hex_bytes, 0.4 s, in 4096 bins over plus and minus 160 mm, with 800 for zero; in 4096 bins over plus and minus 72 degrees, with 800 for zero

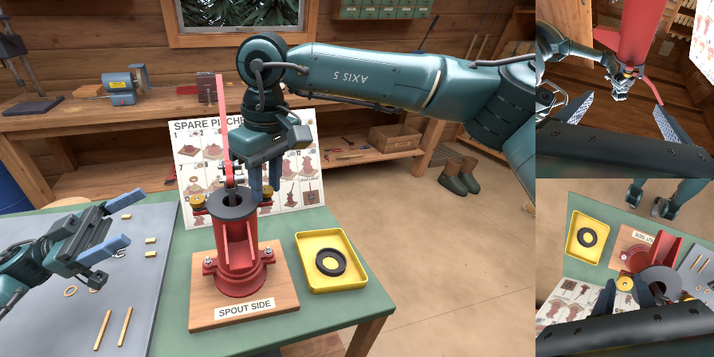R -3 262 349, 1 100 0, -71 0 -70, 33. L -231 283 302, 90 -41 18, -19 0 98, 104. Base. Head -11 34. Camera 509, 0 57 82, 100 0 0

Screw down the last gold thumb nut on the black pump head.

8007FB8008057FF7DECDF8008008008008008000DA800800800800800
